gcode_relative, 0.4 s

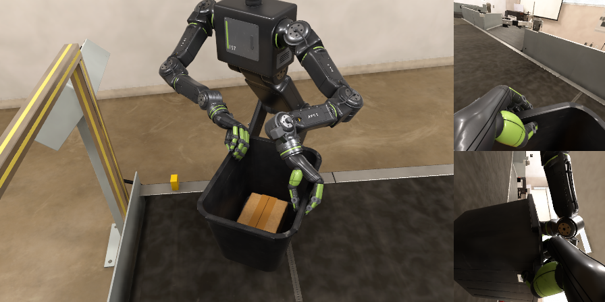R 525 307 268, 72 44 -54, -29 89 34, 0, tips 17 43 121, 26 53 123, 4 57 124, -13 61 122, -28 58 109. L 586 571 272, 66 20 -72, 29 -96 1, 2, tips 16 -39 122, 22 -61 126, 4 -51 122, -13 -53 122, -26 -58 109. Camera 1167 871 1012, -56 -52 -64, -64 76 -6

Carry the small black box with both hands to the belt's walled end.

T1 G91 G1 X50.9 Y-25.7 Z-13.2 A0.1 B0.1 C-6.1 S0.0
T1 M100 (index) 0.0 0.7 0.2
T1 M100 (middle) 0.2 -0.4 -0.9
T2 G91 G1 X76.8 Y-34.2 Z-13.7 A-0.1 B0.0 C-6.0 S0.0
T2 M100 (little) -1.5 -0.4 -0.8
